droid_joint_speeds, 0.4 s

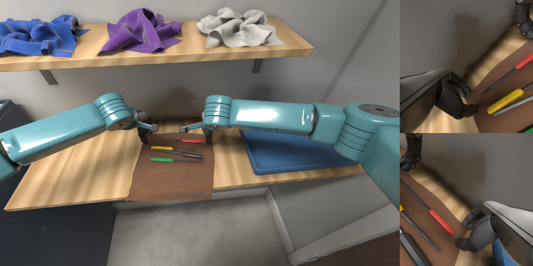R joints 82 24 -89 94 37 -78 82, 577 -85 19, -1 0 -100, 99 -11 -1, 32, tips 15 23 124, 21 70 125, 4 70 125. L joints 78 31 -81 91 40 -67 59, 603 126 19, -1 1 -100, -99 10 1, 31, tips 15 -24 125, 22 -70 125, 4 -70 125. Torso joints 257. Base. Camera 167 -9 490, 67 -8 -74, -12 -99 0

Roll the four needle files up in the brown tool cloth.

[-0.02, 0.00, -0.01, -0.02, -0.02, 0.02, 0.01, 0.67, 0.000, 0.000, 0.000, 0.000, 0.000, 0.000, 0.000, 0.000, 0.000, -0.02, -0.02, -0.01, -0.03, -0.03, 0.03, 0.01, 0.68, 0.000, 0.000, 0.000, -0.003, -0.002, 0.002, 0.000, 0.000, 0.000, 0.000, 0.000, 0.000, 0.000]
